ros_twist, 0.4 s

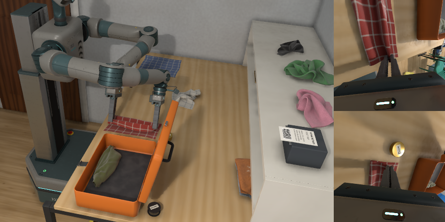R 638 -261 35, 0 -46 -89, -1 -89 46, 2. L 404 -260 36, -1 -46 -89, -1 -89 46, 10. Base. Camera 868 -1579 1068, -11 81 -57, 98 17 6

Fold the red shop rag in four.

right_twist: {linear: {x: 0.000, y: -0.011, z: -0.021}, angular: {x: 0.30, y: 0.01, z: 0.00}}
right_gripper: {position: 0.000}
left_twist: {linear: {x: 0.000, y: -0.010, z: -0.022}, angular: {x: 0.31, y: 0.00, z: 0.00}}
left_gripper: {position: 0.005}
cmd_vel: {linear: {x: 0.000, y: 0.000}, angular: {z: 0.000}}
